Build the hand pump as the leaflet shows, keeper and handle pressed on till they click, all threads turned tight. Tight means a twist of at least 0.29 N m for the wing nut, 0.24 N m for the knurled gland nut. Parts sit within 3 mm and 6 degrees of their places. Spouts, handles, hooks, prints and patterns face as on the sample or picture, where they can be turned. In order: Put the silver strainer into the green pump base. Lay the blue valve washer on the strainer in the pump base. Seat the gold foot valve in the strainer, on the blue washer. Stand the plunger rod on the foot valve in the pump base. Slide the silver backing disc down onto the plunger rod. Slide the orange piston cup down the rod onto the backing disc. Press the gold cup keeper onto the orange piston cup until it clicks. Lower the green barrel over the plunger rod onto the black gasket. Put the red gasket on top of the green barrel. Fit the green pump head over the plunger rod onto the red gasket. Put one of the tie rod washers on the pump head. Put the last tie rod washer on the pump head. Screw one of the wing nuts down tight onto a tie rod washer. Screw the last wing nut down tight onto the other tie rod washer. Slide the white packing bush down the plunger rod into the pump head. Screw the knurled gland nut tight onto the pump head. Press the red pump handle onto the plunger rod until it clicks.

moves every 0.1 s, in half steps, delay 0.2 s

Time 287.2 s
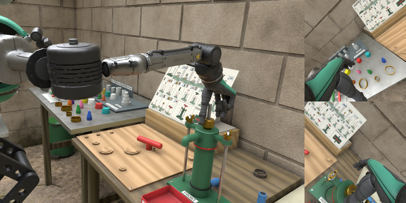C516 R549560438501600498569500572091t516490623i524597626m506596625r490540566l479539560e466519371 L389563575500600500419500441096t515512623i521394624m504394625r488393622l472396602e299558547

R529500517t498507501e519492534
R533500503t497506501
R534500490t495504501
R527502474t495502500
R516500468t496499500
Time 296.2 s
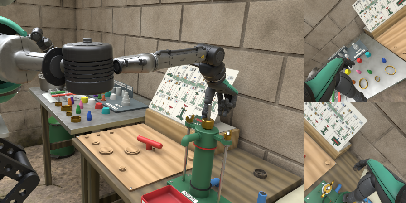C516 R554561445501600498569501572085t521496624i524597626m506596625r490540566l479539560e470518378 L390563575500600500419500441096t515512623i521394624m504394625r488393622l472396602e299558547

R507500465t495499500
R492500463t498497500
R480498470t500497499
R470498480t502496499
R466500494t503496499
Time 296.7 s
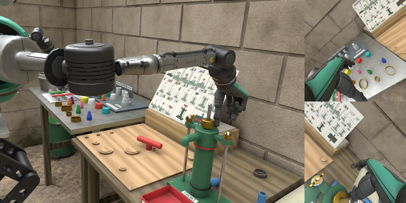C516 R558562437501600498569500572081t512500625i524597626m506596625r490540566l479539560e470519377 L390563575500600500419499441096t515512623i521394624m504394625r488393622l472396602e299558547

R464500507t505495500
R472498512t506496500
Rt507499500
Rt505501500
Rt503503501
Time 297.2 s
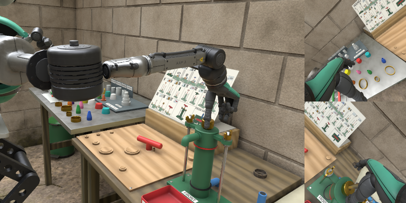C516 R551561434501600499569500573088t513494624i524597626m506596625r490540566l479539560e466519370 L390563575500600500419500441096t515512623i521394624m504394625r488393622l472396602e299558547

hold
R498500511t502505501
R492500525
R492498537t501506501
R504498541t501508502
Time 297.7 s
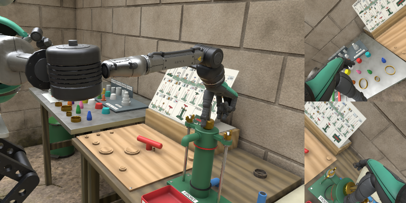C516 R550561435501600499569500572089t516493624i524597626m506596625r490540566l479539560e466519370 L390563575500600500419500441096t515512623i521394624m504394625r488393622l472396602e299558547

R516498537
R529498526t498509502
R535500511t497504501
R534500497t497499500
R530500485t498497499
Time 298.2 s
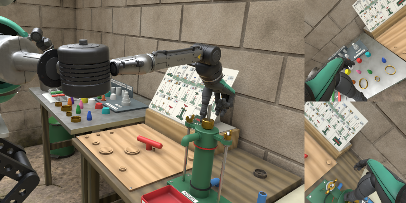C516 R552561444501600498569501572082t518499625i524597626m506596625r490540566l479539560e469519376 L390563575500600500419500441096t515512623i521394624m504394625r488393622l472396602e299558547

R521500475t499497499e501494505
R509500468
R498498464t499496499
R485500466t499494499
R471500474
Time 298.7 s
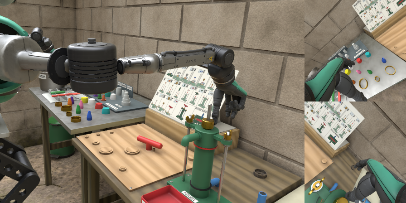C516 R559561440501600498569500572080t515501625i524597626m506596625r490540566l479539560e471518380 L390563575500600500419500441096t515512623i521394624m504394625r488393622l472396602e299558547

R463500488t502492499
R461500503t504493499
R464498518t506495499
R469500533t508498500
R483500541t507501501
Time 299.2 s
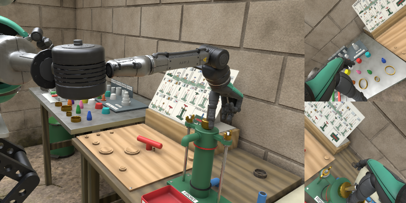C516 R553561434501600498569500572086t510495624i524597626m506596625r490540566l479539560e467519371 L390563575500600500419500441096t515512623i521394624m504394625r488393622l472396602e299558547

R501502542t505503501
R516500537t502505501
R528500523t500505501
R532500509t498504501
R533500496t497503500
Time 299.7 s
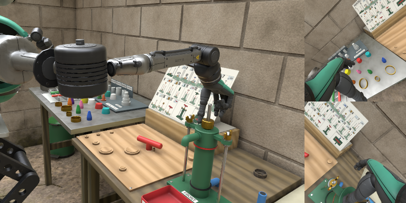C516 R551561443501600498569501572088t519493624i524597626m506596625r490540566l479539560e468519374 L389563576500600499419500441096t515512623i521394624m504394625r488393622l472396602e299558547

R530500485t495502500
R523500472t493501500
R511500465t494499500
R498500464
R483500465t496494499
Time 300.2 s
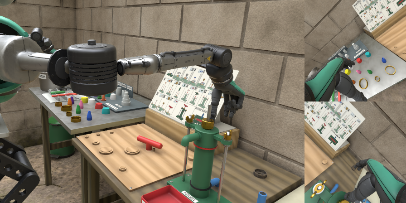C516 R559561442501600498569501572081t517500625i524597626m506596625r490540566l479539560e471519380 L390563575500600500419500441096t515512623i521394624m504394625r488393622l472396602e299558547

R471500474t498493499
R465500489t501493499
R463500504t504494499
R468498511t506496499
Rt508498500
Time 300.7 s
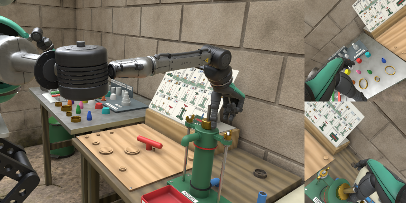C516 R555562434501600498569500572084t509498624i524597626m506596625r490540566l479539560e467520373 L390563575500600500419500441096t515512623i521394624m504394625r488393622l472396602e299558547

Rt507500500
Rt505502501
Rt503503501
R499500509t502504501
R491500523t501505501e502492504
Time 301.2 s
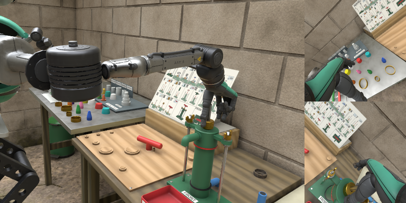C516 R550561436501600499569500573089t516492623i524597626m506596625r490540566l479539560e466520370 L389563575500600500419500441096t515512623i521394624m504394625r488393622l472396602e299558547

R492500534t500506501
R503498539t500507502
R516498537t500508502
R528498528t498509502
R534500513t497506501
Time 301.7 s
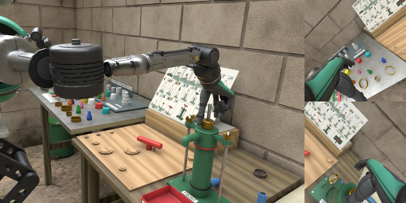C516 R549562441501600498569501572089t518492624i524597626m506596625r490540566l479539560e467519372 L389563575500600500419500441096t515512623i521394624m504394625r488393622l472396602e299558547

R534500497t496503500
R530500485t497498499
R522500474t499496499
R509498468
R498498464t500495499
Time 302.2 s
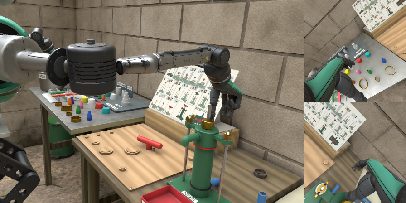C516 R557562443501600498569501572080t515501625i524597626m506596625r490540566l479539560e471519380 L390563575500600500419500441096t515512623i521394624m504394625r488393622l472396602e299558547

R484500463t497492499
R471502470t496487498
R463500483t500485498
R457500498t504483498
R464498509t506489498
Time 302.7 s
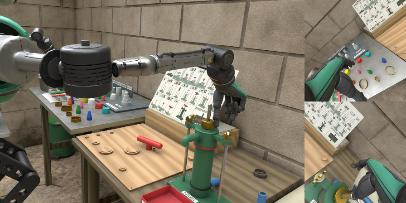C516 R557561436501600499569500572075t510507625i524597626m506596625r490540566l479539560e469519375 L390563575500600499419499441096t515512623i521394624m504394625r488393622l472396602e299558547

R480500511t507496499
Rt506500500
R500502504t504503501
Rt502504501
R498500499500498500500t499505501i500496499m500495500
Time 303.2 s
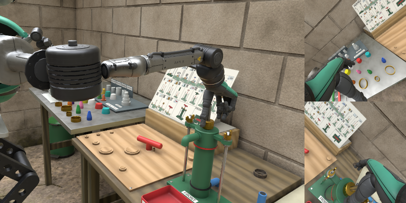C516 R550561436501600499569500573092t516489623i524597626m506596625r490540566l479539560e466519370 L389563575500600500419500441096t515512623i521394624m504394625r488393622l472396602e299558547

R495500497500494500500t497505501i500490500m500489500
R492500493500490500500i500488500m500488500
R492500491500488500500i500487500m500488500
R492498491500488500500t500506501i500499500m500499500
R492498491500488500500t500516501i500498500m500497500r500501498l500500499
